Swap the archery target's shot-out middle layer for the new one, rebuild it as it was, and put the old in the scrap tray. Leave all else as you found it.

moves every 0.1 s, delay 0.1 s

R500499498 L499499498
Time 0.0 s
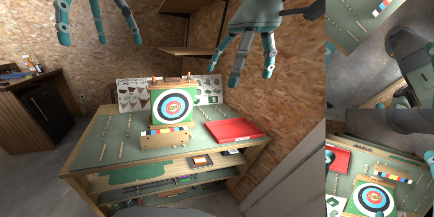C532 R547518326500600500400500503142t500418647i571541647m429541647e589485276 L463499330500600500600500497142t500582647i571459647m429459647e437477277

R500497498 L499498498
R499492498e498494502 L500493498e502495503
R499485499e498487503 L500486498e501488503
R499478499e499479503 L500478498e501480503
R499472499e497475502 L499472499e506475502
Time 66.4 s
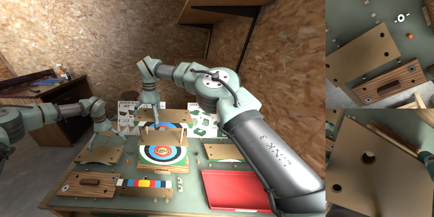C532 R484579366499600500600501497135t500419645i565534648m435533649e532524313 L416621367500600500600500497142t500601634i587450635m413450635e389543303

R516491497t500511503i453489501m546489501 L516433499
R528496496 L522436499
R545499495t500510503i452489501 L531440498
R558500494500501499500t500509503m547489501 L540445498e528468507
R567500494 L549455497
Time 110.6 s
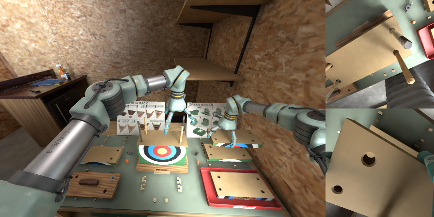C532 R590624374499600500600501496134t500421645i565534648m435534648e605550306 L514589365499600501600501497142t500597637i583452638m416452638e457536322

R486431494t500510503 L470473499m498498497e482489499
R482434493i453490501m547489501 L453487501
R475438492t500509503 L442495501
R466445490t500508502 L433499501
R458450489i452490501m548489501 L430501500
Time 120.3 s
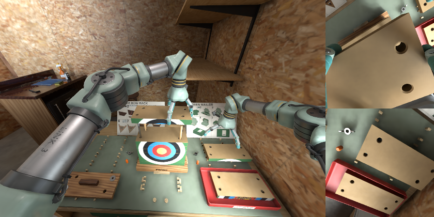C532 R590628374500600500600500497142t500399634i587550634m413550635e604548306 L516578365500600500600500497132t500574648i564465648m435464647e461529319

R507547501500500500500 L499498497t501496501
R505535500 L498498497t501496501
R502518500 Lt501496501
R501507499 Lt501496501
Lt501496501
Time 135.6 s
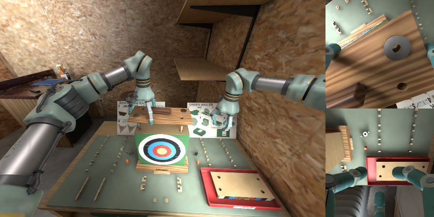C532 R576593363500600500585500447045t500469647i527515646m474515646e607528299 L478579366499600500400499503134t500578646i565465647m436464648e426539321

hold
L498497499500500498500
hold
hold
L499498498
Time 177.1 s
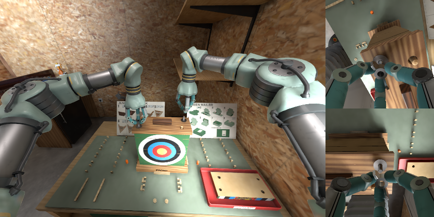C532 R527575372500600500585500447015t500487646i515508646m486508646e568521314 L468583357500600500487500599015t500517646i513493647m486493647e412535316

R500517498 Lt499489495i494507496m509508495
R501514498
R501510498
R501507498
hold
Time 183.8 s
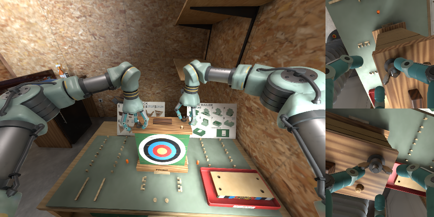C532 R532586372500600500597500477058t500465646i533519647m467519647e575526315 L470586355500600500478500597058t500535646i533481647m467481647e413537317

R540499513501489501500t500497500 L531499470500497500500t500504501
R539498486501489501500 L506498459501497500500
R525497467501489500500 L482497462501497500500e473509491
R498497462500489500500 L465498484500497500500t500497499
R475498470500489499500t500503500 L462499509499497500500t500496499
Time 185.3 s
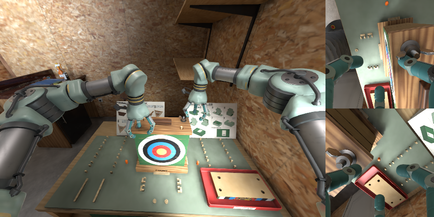C532 R542587372500600500596500526060t500462647i533519647m467519647e581525312 L470587343500600500465500594060t500538647i533481647m467481647e406540315

R460500492500488500500 L486500536500496500500
R459501516499489500500 L509501539t500501500
R476502535500489500500t500498500 L531502523500497500500
R499501542500489500500t500497500 L540501501500497500500t500504501
R524499530501489500500 L531500475500497500500
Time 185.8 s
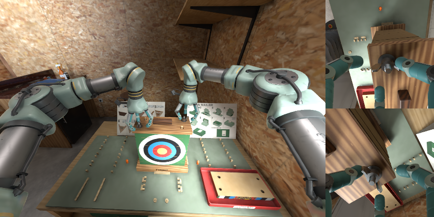C532 R531587378500600500590500543060t500462646i533519647m467519647e568528316 L475587355500600499460500592060t500538646i533481647m467481647e416539318

R537498511501490500500 L514498459501497500500
R536497485501490500500t500501500 L487497462501497500500
R523497468501489500500 L469497476500497500500
R497498462500489500500t500503500 L464498504499497500500t500496500
R475499469500489500500t500502500 L472499525499497500500
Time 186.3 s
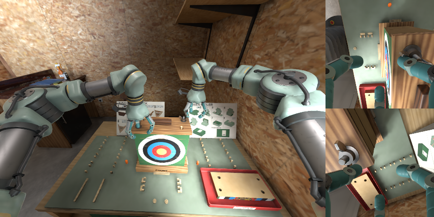C532 R541587376500600500583500556060t500462646i533519647m467519647e574527314 L471587343500600500457499590060t500538647i533481647m467481647e409540316

R461500489499489500500 L493500537500497500500
R462501509499490500500 L511501535500497500500t500502500
R474501522499492500500t500498501 L523501521t500504500e530504513
R488500523500494500500t500501501i497499500m503499500 L524500506500498500500t500501500i497501500m503502500
R498499512t500504499i495498499m505497499 L516499498t500495499i494503498m505503499
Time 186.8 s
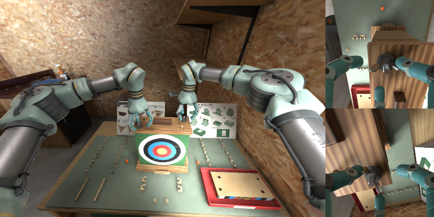C532 R529587376500600499574500567059t500463647i533519647m467519647e569527316 L472587356500600499453500588059t500537647i533481647m467481647e414539318

R500499498t500508498i492495498m508495498 L506498497t500490498i491505497m508505497
R501498490t500510497i491494497m510494497 L498498499t500489498i490506497m509506497
R501498488t500506499i496497499m504497499 L495498500t500493499i496502499m504502499
R500498491t500505499i496498499m504498499 L496498501t500493498i496502499m504502499
R499499493m502499500 L497498501t500497499i501499500m499499500
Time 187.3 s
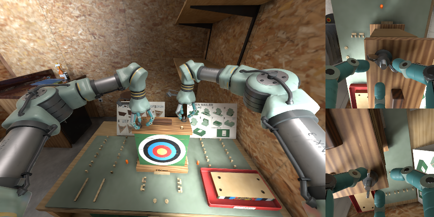C532 R528587376500600500572500569040t500470645i524514644m477513644e567527316 L473588356500600500452500588040t500530646i523487644m476486644e415540318

R497499494t500507499i494497499m506497499 L498498502t500496499i498501500m502501500
Rt500500501i502501502m499501502 L498498502t500497499i498501499
R498499496t500501502i500500503m500500503 Lt500493499i494504499m506504499
Rt500497502i503502502m498501502 Lt500494499i494504499m506504499
R500499497t500503500i496498499m504497499 L500499498t500500502i501499503m500500502
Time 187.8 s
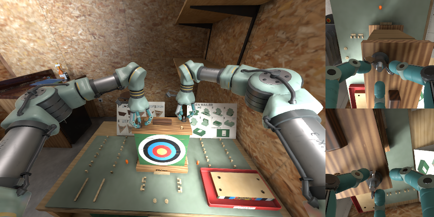C532 R527587374500600500573500569036t500474646i523513646m478513646e568527316 L471587358500600500452500588030t500524644i519489643m480489644e415540318

Rt500501500i499499500m502499500 Lt500504502i504497503m496498503
Rt500505498i495497498m505497498 Lt500501500i500500501m500500501
Rt500501500i500500501m501500500 Lt500497499i497502499m503501499
Rm498501501 Li495503498m505503498
R502499498500511500500 L500499498500511500500t500502501i501500501m499499501
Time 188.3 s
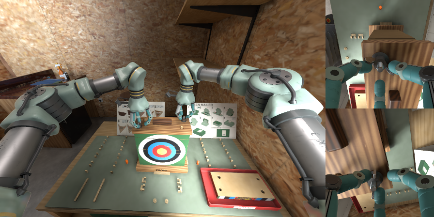C532 R527587374500600500573500569029t500477646i520511646m482511645e568527316 L471587358500600500452500588028t500524645i518489645m481489645e414540318

R504499498500531500500 L500499495500532500500t500499500i498501500m502501500
R506499498500550500500 L499498493500550500500t500499500
R507499497500560500500 L498498492500560500500
R506499495500559500500m498499500 L497499493500559500500
R506499495500554500500 L497499494500555500500
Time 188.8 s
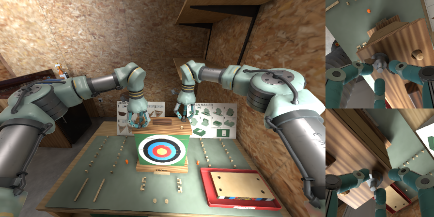C532 R529587374500600500600500509032t500475646i521512647m481513647e570527316 L471587356500600500517500599026t500525646i515489645m483490645e413536316

R504499495501544500500m497498500 L497499495500544500500
R503499496501533500500m496498500 L498498496500533500500
R502499496500524500500t500501500 L498498497500524499500
R502499496500520500500m495497500 L499499497500519500500
R502499496500518500500m495497501 L499499497500518500500i502502500
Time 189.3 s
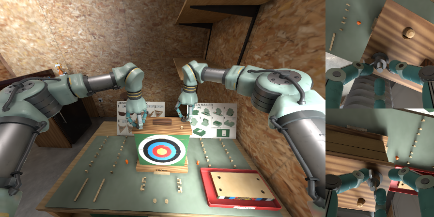C532 R530587373500600500593500462032t500475647i521512647m481513646e572527315 L469587355500600500561500579026t500525646i515489645m483490645e411534315

R501499496500518499500 L499499497500518500500t500498500i502501501m499499501
R501498496500518500500 L499499498500518500500t500499500i503501501
R501499496500518500500t500502500m496498501 L498499498500518500500m498499501
R501499495500524500500 L498499498500524500500
R501499494500534500500 L497499498500534500500i503501501
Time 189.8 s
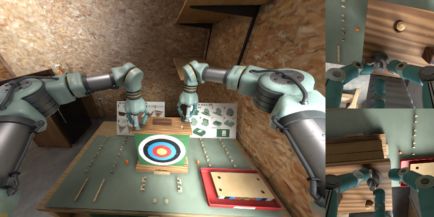C532 R531587372500600500576500435033t500475647i521512647m478512647e573527315 L469587355500600500582500557028t500526647i516489645m482490646e411533314

R500499493500543500500 L496499499500543500500
R500499493500548500500e502507502 L495499500500548500500
R499499493500549499500t500503499 L495499500500549500500
R499499493500550500500 L496499501500550500500
R498499494500545500500 L496499501500545500500
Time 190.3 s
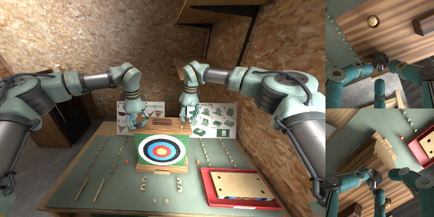C532 R530587371500600500524500403034t500475647i521512647m478513647e575528315 L467587355500600500600500498028t500526647i516488646m482489646e410530313

R499499495500536500500 L497499501500536500500t500499500
R499499496500528500500t500503498m498497500 L498499500500528500500
R499499496500524500500 L499499500500524500500
R499499496500524500500 L499499500499524500500
R499498496500524500500t500504499 L499499500499524500500
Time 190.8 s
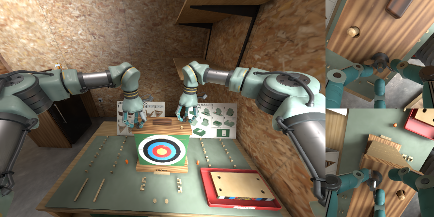C532 R530588369500600500475500403034t500475646i521512647m478513647e576528314 L466587357500600501587500451029t500528647i512486645m482489646e409529312

R499498496500521499500 L498499499500521500500
R500498498500496500500m499497499 L500499497500496500500
Rm499496499 L499499495
hold
Rm499497500
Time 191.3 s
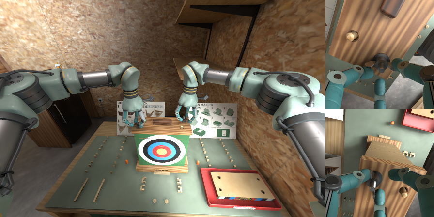C532 R530587369500600500468500405033t500476647i521512647m478512646e576528314 L466587357501600501584499446030t500530648i511486644m482489646e410528312

R500499498
R500499498500502500500m500498500
R499499497500507500500
R498498497500514500500
R498498497500518499500
R498498497500520499500m500497500
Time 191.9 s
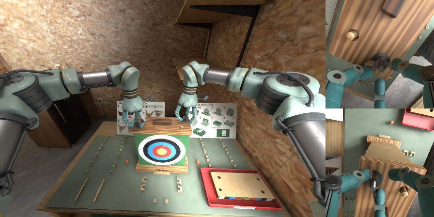C532 R529587369500600500461500408033t500475647i521512647m479512647e576528315 L466587357501600501584500446030t500530648i511486644m482489646e410528312

R498499497500520500500m498496500
R499499497500519500500
R501499498500499500500t500507498 L500499498500500500500
Rm492492501
R502498497t500508497m490492501
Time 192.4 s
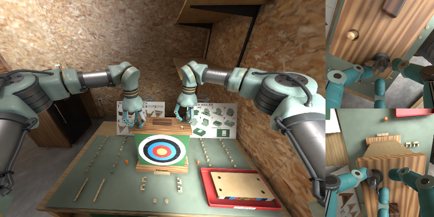C532 R528587369500600500444500417033t500473647i521512647m485516646e575528315 L466587357501600501584500446030t500530648i511486644m482489646e410528312

Rt500508497m491494501
Rm491493501
Rt500509497m490493501
Rm490492501 L500499497500506501500
Rt500510497m489492501 L499500497499513501500
Rm489491501 L499501497499519501500
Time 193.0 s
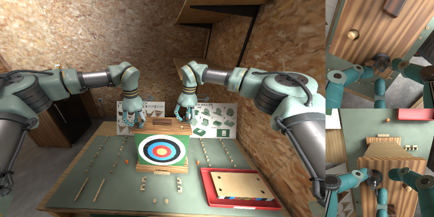C532 R529587369500600500448500415033t500473647i521512647m482515646e575528315 L466587357501600501583500444030t500530648i510486644m482489646e410528312

Rt500510496m488491501 L499500497499520501500
R500498497500500500500t500510496m488490501 L499498497500497500500
Rt500510496 Lt500493498i514505504m499499500
Rt500510496m487489500
Rt500511496m487488500 Li510504503
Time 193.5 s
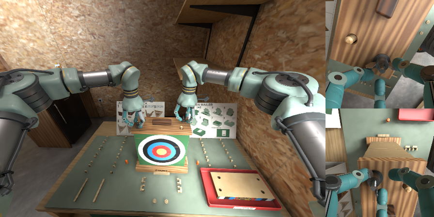C532 R529587368500600500449500414033t500474647i521512647m481515646e575528314 L466587357501600501581500441031t500531648i509485643m481489646e410528312

Rm486488500 L500499498500502500500
Lt500492498i508505502m502501500
R500498498500498500500t500512495m485487500 L500500497500498500500i507505502
R500498498500494500500t500513495 L500500496499493500500
R501498499500486500500 L500499494499485500500i508505502
R502496500500480500500t500512495i502501500m484488500 L501498494499478500500i506503502
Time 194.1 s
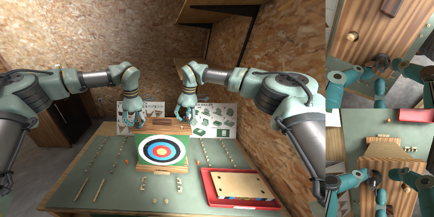C532 R529587369500600500454500411033t500474647i521512647m480513646e575528315 L466587357500600501584500445029t500530648i511485644m483490646e410528312

R502491500500475500500m485489500 L501494493499473500500t500495498i507503502m499499500
R502485500500474500500t500510496m487491500 L500488494499473500500t500497499i506500502m496498501
R504480499501477501500t500508497 L496482496499476500500t500500499i507500501m495498501
R508478497501482501500m492491499 L489480498499480500500t500501500m496498501
R518484494501487500500t500497501m497495499 L476486500500481500500i504500500
